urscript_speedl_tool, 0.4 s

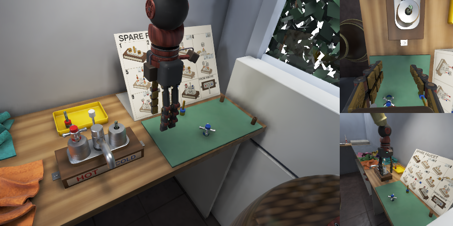R 6 364 445, 1 100 1, -53 0 85, 63. Camera 1350, 5 62 78, 100 -9 0

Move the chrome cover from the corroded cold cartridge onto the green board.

speedl(in_tool([0.192, 0.048, -0.047, -0.01, 0.02, 0.00]), a=5)
rq_move(133)
